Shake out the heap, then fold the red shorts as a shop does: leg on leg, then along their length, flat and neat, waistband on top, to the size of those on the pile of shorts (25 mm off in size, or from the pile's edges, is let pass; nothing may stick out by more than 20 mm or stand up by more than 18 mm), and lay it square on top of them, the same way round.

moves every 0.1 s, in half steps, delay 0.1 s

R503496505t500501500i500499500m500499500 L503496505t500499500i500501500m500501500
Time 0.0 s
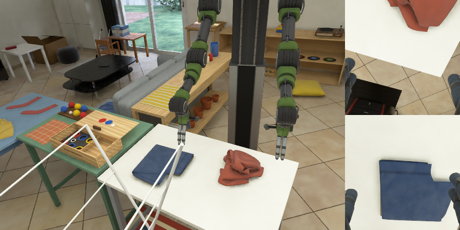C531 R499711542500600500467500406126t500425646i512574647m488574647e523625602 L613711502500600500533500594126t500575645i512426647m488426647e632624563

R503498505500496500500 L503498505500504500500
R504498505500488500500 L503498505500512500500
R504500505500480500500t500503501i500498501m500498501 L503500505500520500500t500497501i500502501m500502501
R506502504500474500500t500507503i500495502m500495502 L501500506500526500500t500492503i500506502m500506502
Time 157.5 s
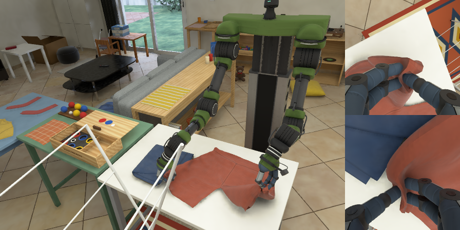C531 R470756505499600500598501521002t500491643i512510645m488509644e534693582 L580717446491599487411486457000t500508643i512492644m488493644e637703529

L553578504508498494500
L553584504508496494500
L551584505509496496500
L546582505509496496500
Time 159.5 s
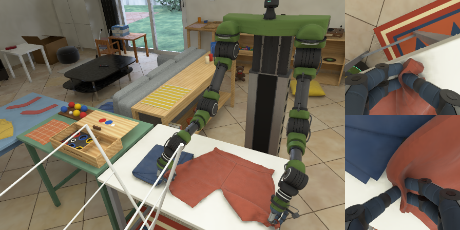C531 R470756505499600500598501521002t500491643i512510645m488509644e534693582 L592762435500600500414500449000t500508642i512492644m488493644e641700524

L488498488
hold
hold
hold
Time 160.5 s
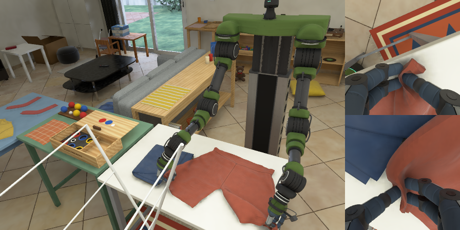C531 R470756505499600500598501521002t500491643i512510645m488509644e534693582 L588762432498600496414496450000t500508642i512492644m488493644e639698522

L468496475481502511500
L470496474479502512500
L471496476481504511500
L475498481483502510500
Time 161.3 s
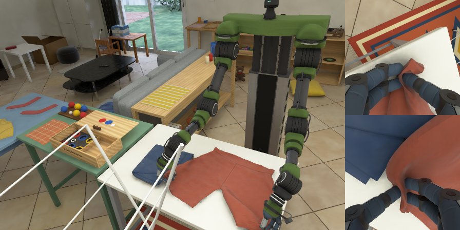C531 R470756505499600500598501521002t500491643i512510645m488509644e534693582 L580762425488597480414480454000t500508643i512492645m488493644e638697522

Lt500511503i500490502m500489503
Lt500511503i500491502m500489502
Lt500504501i500496501m500492501
Lm500498500
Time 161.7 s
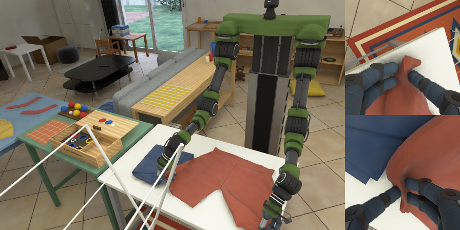C531 R470756505499600500598501521002t500491643i512510645m488509644e534693582 L580762424488597480414480454017t500518645i512484646m488484647e638697522

Lt500502500i500497500m500498500
hold
Li500498500
hold
Lt500504500i500497500m500497500
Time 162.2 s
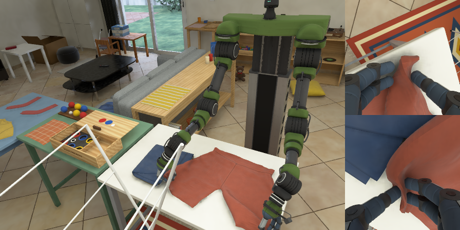C531 R470756505499600500598501521002t500491643i512510645m488509644e534693582 L580762425488597480414480454024t500521646i512480647m488480647e638697522

Lt500503500
hold
hold
Lt500503500i500497500m500497500
hold
Lt500502500m500498500
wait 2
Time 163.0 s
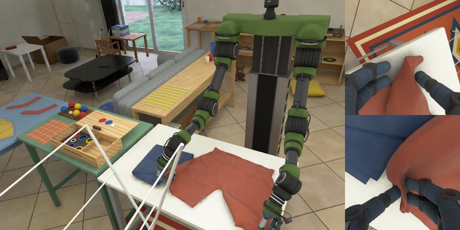C531 R470756505499600500598501521002t500491643i512510645m488509644e534693582 L580762425488597480414480454034t500526646i512475647m488475647e638697522

hold
L504480503t500503500i500497500m500497500
L504462503499500503500
L506444504
L508434507499502503500
L507430514502506499500
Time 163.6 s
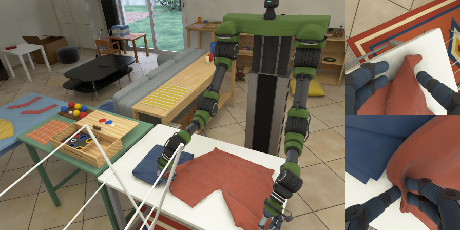C531 R470756505499600500598501521002t500491643i512510645m488509644e534693582 L580758425487597480414479454040t500529646i512472647m488472647e639698523

L507430525505510496500
L509428542506514493500
L511426561507516492500
L515426584507518492500
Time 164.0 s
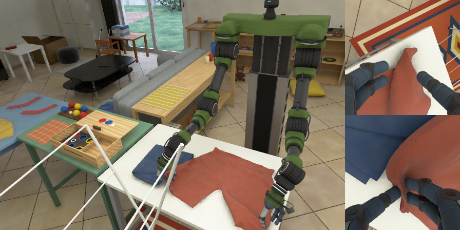C531 R470756505499600500598501521002t500491643i512510645m488509644e534693582 L581746429488598482411481458040t500529646i512472647m488472647e640701526

L515428603509520491500
L516436619510520489500
L515448627510522489500
L514464628510522489500
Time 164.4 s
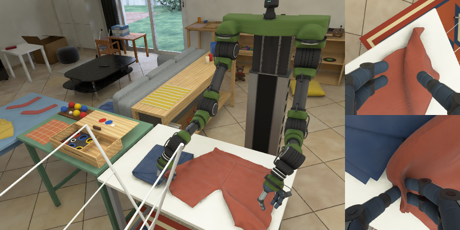C531 R470756505499600500598501521002t500491643i512510645m488509644e534693582 L583736441490599486407486466040t500529646i512472647m488472647e641705531

L511480627509524491500
L506490625508524494500
L503496624508524494500
L498498624506524495500
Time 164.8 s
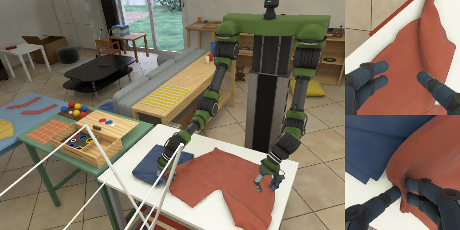C531 R470756505499600500598501521002t500491643i512510645m488509644e534693582 L585732461494599491403492477040t500529646i512472647m488472647e643711541

L494500624506524495500
L491500623506524495500
L488498620506524495500
L486498617505524496500
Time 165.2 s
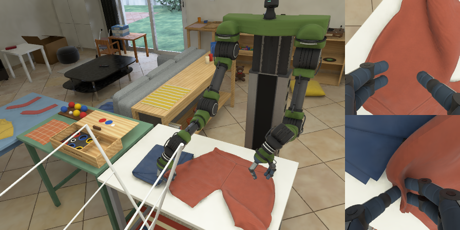C531 R470756505499600500598501521002t500491643i512510645m488509644e534693582 L585732480496600495401495489040t500529646i512472647m488472647e646716550

L484498613505522496500
L485500609505520497500
L484500602505518497500
L485500595505516497500
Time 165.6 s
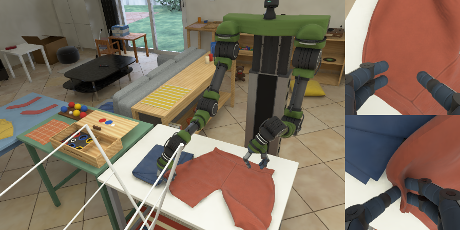C531 R470756505499600500598501521002t500491643i512510645m488509644e534693582 L583732497498600497400498501040t500529646i512472647m488472647e648719559

L483498587504516498500
L485498576503514496500
L487498566504512498500
L492498544
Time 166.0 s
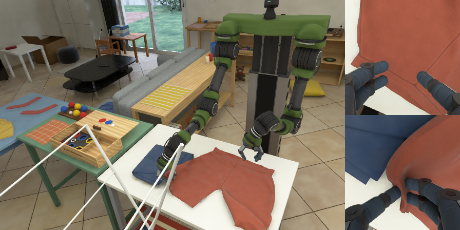C531 R470756505499600500598501521002t500491643i512510645m488509644e534693582 L580732512499600499401499510040t500529646i512472647m488472647e649720565

L497500526
hold
hold
hold
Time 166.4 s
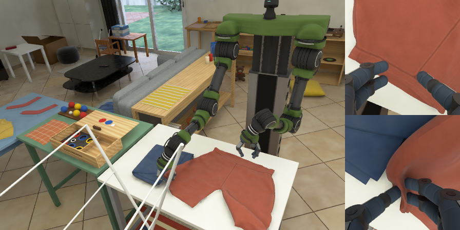C531 R470756505499600500598501521002t500491643i512510645m488509644e534693582 L579732517499600500401499513040t500529646i512472647m488472647e650721566

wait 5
L497506512501504502500t500502500i500498500m500498500
L489514525502510504500
L481524544501516506500
L472530559502520508500
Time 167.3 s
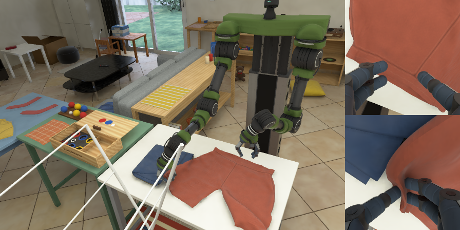C531 R470756505499600500598501521002t500491643i512510645m488509644e534693582 L578734519498600501401498516043t500531646i512470647m488471647e651721568

L466538573502524510500
L459544583505526511500
L456548591506530513500
L453550597506532513500
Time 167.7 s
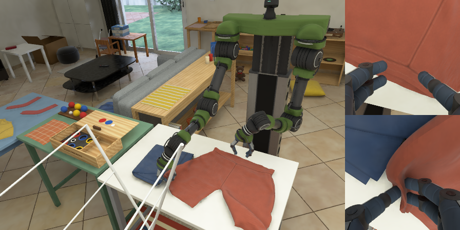C531 R470756505499600500598501521002t500491643i512510645m488509644e534693582 L572740531493600504405493529044t500531646i512470647m488470647e654722573

L450550601503530512500
L449550603502526508500
L450548601500522504500
L453546597498520501500
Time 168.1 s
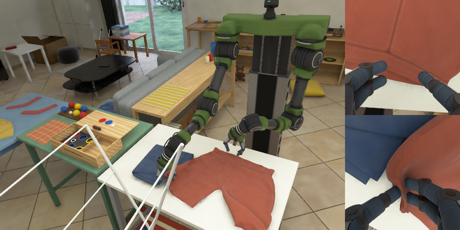C531 R470756505499600500598501521002t500491643i512510645m488509644e534693582 L564748547490599506411488543044t500531646i512470647m488470647e656723576

L456542589497518499500
L458538581497516499500
L465530567497512499500
L472524553498510501500
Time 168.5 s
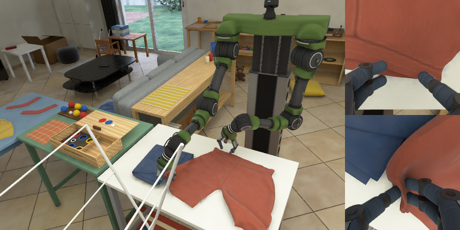C531 R470756505499600500598501521002t500491643i512510645m488509644e534693582 L558754558491599505414489550044t500531646i512470647m488470647e656723577

L483514534
L491506519
hold
L500500504500500500500
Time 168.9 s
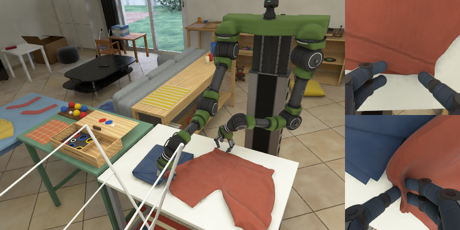C531 R470756505499600500598501521002t500491643i512510645m488509644e534693582 L555756564491599505416490554044t500531646i512470647m488470647e654723578

L501500502
hold
Lt500499500i500501500m500501500
L492500506499500498500t500493498i500505499m500505499
L482502513497500495500t500497500i500503500m500503500
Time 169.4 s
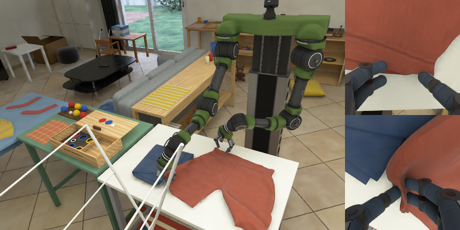C531 R470756505499600500598501521002t500491643i512510645m488509644e534693582 L554756564491599505416490553043t500530646i512470647m488471647e654722578

L474506519497500493500t500492498i500506499m500506499
L471510522496500491500t500501500i500500501m500500501
L473518522496500491500i500499500m500499500
L475522518494500492500t500504501
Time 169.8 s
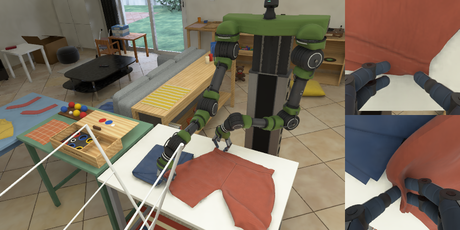C531 R470756505499600500598501521002t500491643i512510645m488509644e534693582 L551757566494600504416493554032t500524644i512475646m488475646e650722577

L482528513494500492500t500502501
L488528508495500494500
L496522506
hold
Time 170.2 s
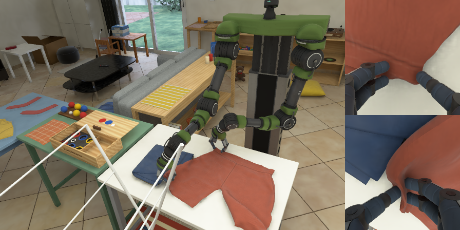C531 R470756505499600500598501521002t500491643i512510645m488509644e534693582 L548762568500600501416499554038t500528646i512473646m488473646e646721577

hold
hold
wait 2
L500502500
L500504500
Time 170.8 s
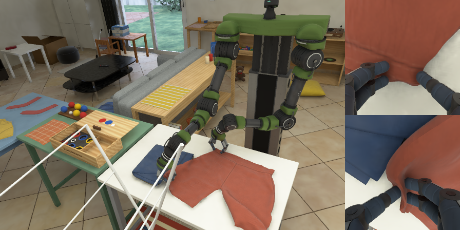C531 R470756505499600500598501521002t500491643i512510645m488509644e534693582 L548763569500600500416500554038t500528646i512473646m488473646e646721577

hold
L503504501
L503506501
L503508501
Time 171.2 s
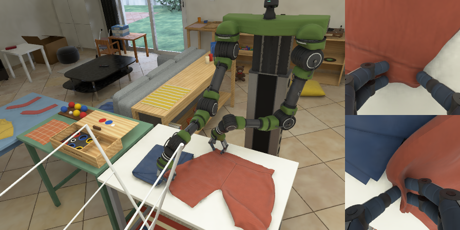C531 R470756505499600500598501521002t500491643i512510645m488509644e534693582 L547764569500600500416500554038t500528646i512473646m488473646e646721577

L503508501
Lt500499500
Lt500492498i500505499m500505499
L503504501t500484495i500511497m500511497
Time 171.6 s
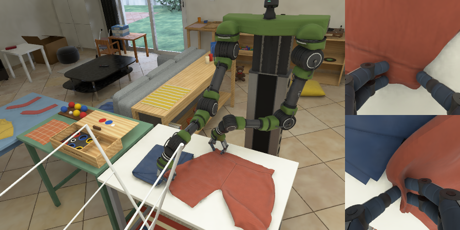C531 R470756505499600500598501521002t500491643i512510645m488509644e534693582 L547764569500600500416500554037t500528646i512473646m488473646e646721577

Lt500480493i500516496m500516496
Lt500483493i500515496m500515496
L501502502t500491497i500509498m500509498
L501502502t500500502i500503501m500503501
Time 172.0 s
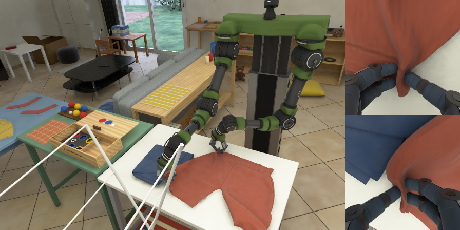C531 R470756505499600500598501521002t500491643i512510645m488509644e534693582 L547765568500600500416500554006t500509639i512487643m488486643e646721577

Lt500503503i500499502m500500502
L503504501t500504503i500498502m500499502
Lt500503502
Lt500503502m500498501
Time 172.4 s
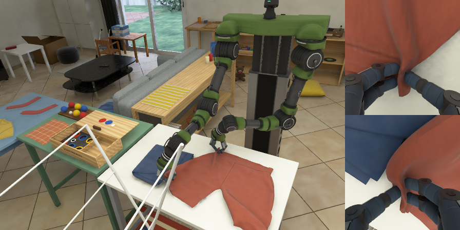C531 R470756505499600500598501521002t500491643i512510645m488509644e534693582 L547765569500600500416500554008t500512642i512487644m488487644e646721577

Lt500503502i500497502
hold
L503504501t500503501i500496502m500496502
Lt500506501i500494502m500494502
Lt500507501i500492502m500493502
Lt500506501i500492502m500493502
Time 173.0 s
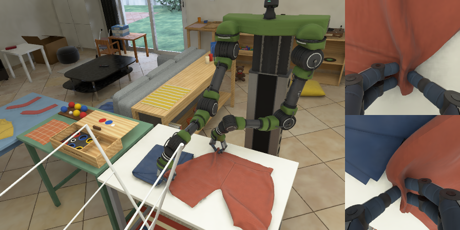C531 R470756505499600500598501521002t500491643i512510645m488509644e534693582 L547765569500600500416500554015t500517645i512486645m488485645e646721577

Lt500505501i500492502m500493502
Lt500501501i500496502m500496502
Lt500495499i500501500m500501500
L504506500t500488496i500507498m500507498
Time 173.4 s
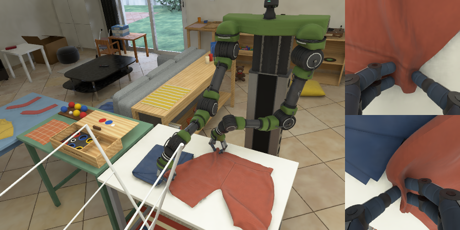C531 R470756505499600500598501521002t500491643i512510645m488509644e534693582 L547764569500600500416500554021t500520645i512483645m488483646e646721577

Lt500484494i500511497m500511497
L503504501t500486494i500511497m500511497
Lt500488495i500510497m500511497
Lt500493497i500506498m500507498
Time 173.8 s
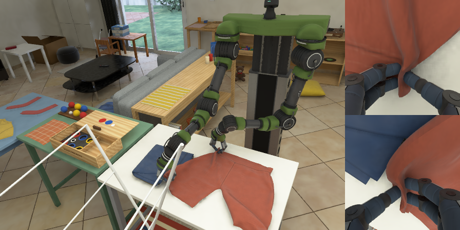C531 R470756505499600500598501521002t500491643i512510645m488509644e534693582 L547765568500600500416500554003t500510642i512490644m488490644e646721577

L503504501t500496500i500503500m500504500
Lt500499501i500501501m500501501
Lt500501501i500500501m500500501
Lt500499500m500501500
L503506501t500499500
Lt500497499i500502500m500502500
Lt500490496i500508498m500508498
L503504501t500482491i500513495m500514495
Li500513495
Lt500481489i500515493m500515493
Lt500478487i500518492m500518492
hold
Lt500478487
hold
hold
hold
L501506502
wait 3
R503484501497496499500 L503498501501498502500
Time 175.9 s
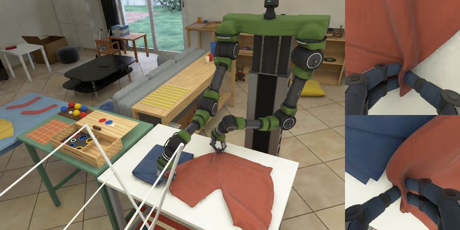C531 R470756505499600500598501521002t500491643i512510645m488509644e534693582 L547765568500600500416500554001t500509643i512491644m488491644e646721577

R503468501494494496500 L503492501
R506450499491494495500 L504482500504498505500m500518491
R508438498489494496500 L506474499505498506500
R514428493488494497500 L508468498506496508500i500518491
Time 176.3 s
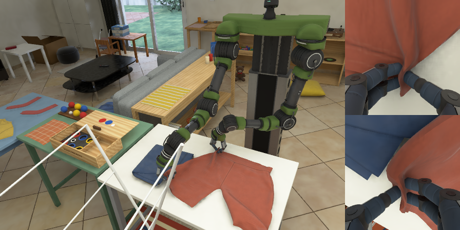C531 R470752505501600497597500524002t500491643i512510645m488509644e534694583 L547764568499600501415498553001t500509643i512491644m488492644e646721577

R521422488486492498500 L512464497504496509500
R530418484483492497500 L513462494507496510500
R536416477481490498500 L514460491507496510500
R546414472481490498500 L516460488507496510500
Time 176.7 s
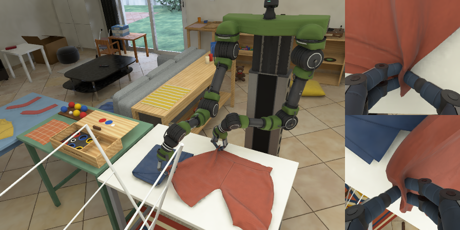C531 R474739502503599488596501528002t500491643i512510645m488509644e536697586 L549758567493600505414492551000t500509643i512492644m488492644e650722577

R553418467481490498500 L519458489507496510500
R561420460481490498500 L523460487507496510500
R566426456481490498500 L525460484506498508500
R569432454481492498500 L527464483506498508500
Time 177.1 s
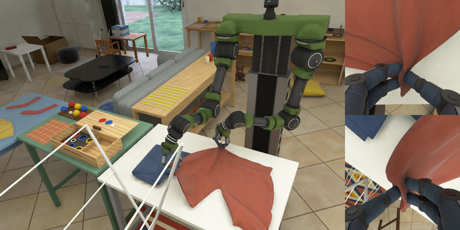C531 R481728497505598479595502532002t500491643i512510645m488509644e538698586 L551752566488599508414486549000t500509643i512492644m488492644e652722577

R572438451483492497500 L526466481506498508500
R572446451483492497500 L526470481503496507500
R571452454484492499500 L525472484503496507500
R565462459486494498500 L524476485503498505500
